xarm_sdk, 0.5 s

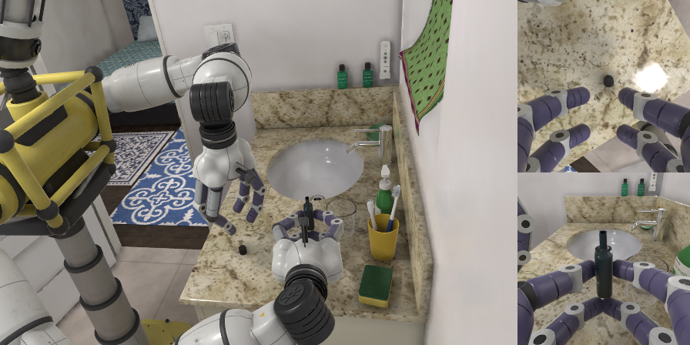R 806 -112 974, -5 97 -23, 100 5 1, 16, tips 29 -20 234, 29 22 234, -29 7 234, -29 -11 234. L 605 -85 987, -4 5 -100, -66 -75 -1, 38, tips 29 32 235, 29 -32 235, -29 -32 235, -29 32 235. Camera 909 -918 1657, -21 82 -53, 98 16 -14
right.set_servo_cartesian([806.4, -112.2, 973.7, 178.2, -76.7, 94.8])
right.set_gripper_position(68)
right.move_thumb(29.5, -20.0, 233.7)
right.move_index(29.5, 21.6, 233.6)
right.move_middle(-29.5, 7.3, 233.8)
right.move_ring(-29.5, -11.3, 233.7)
left.set_servo_cartesian([605.0, -85.0, 987.2, -179.5, 3.7, -41.4])
left.set_gripper_position(160)
left.move_thumb(29.5, 31.7, 234.7)
left.move_index(29.5, -31.7, 234.6)
left.move_middle(-29.5, -31.9, 234.8)
left.move_ring(-29.5, 31.8, 234.8)

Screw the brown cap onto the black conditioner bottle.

right.set_servo_cartesian([806.7, -111.8, 973.3, 178.3, -76.7, 94.7])
right.set_gripper_position(5)
right.move_thumb(29.5, 6.2, 221.3)
right.move_index(29.5, -16.9, 214.3)
right.move_middle(-29.5, -30.7, 211.5)
right.move_ring(-29.5, 26.8, 212.4)
left.set_servo_cartesian([594.9, -83.6, 945.1, -180.0, 5.0, -39.9])
left.set_gripper_position(161)
left.move_thumb(29.5, 32.2, 235.0)
left.move_index(29.5, -31.8, 234.5)
left.move_middle(-29.5, -32.2, 234.9)
left.move_ring(-29.5, 32.1, 234.9)
